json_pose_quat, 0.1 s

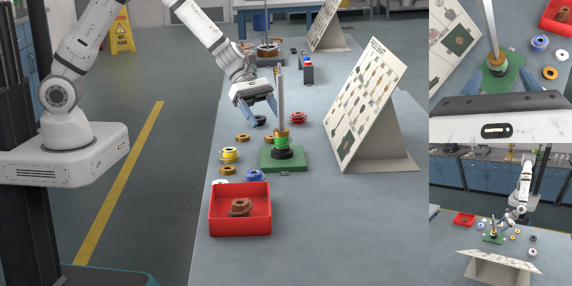R 655 31 886, 56 -52 -64, -69 -73 0, 74. Camera 1006 -1502 1383, -29 90 -33, 96 29 -7
{"arm": {"position": [0.655, 0.031, 0.886], "rotation": [0.155, 0.842, -0.335, 0.393], "gripper": 0.074}}

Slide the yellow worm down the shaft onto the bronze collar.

{"arm": {"position": [0.610, 0.020, 0.884], "rotation": [0.159, 0.843, -0.338, 0.388]}}
